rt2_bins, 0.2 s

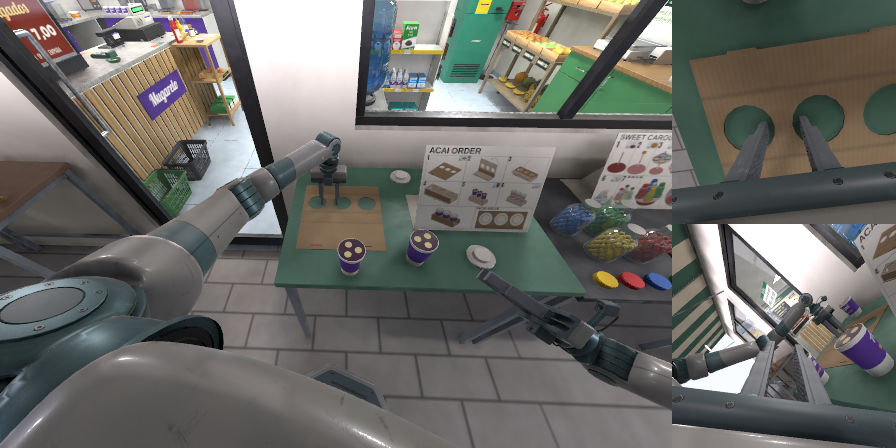R 461 -211 204, 28 94 20, 57 0 -82, 28. L 737 292 12, 0 0 -100, 33 -94 0, 47. Base. Head 21 50. Camera 125 26 671, 59 23 -77, 36 -93 0

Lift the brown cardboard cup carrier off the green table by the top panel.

0 128 128 128 128 128 128 199 128 128 128 128 128 128 208 128 128 128 128 128
